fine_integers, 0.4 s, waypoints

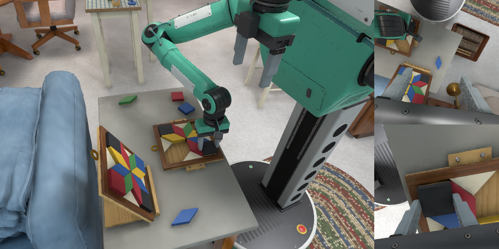R 344 -87 42, 1 0 -100, 98 -19 1, 53. L 391 79 464, 0 -1 -100, 0 100 -1, 79. Camera 712 411 724, -35 -63 -69, -90 44 5
34363,-8663,4159,24155,19980,51,5338,39117,7892,46364,-17,31385,-167,7950

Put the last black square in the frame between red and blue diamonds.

34439,-8626,3908,24152,19976,64,6838,39100,7902,46367,-18,31408,45,7950
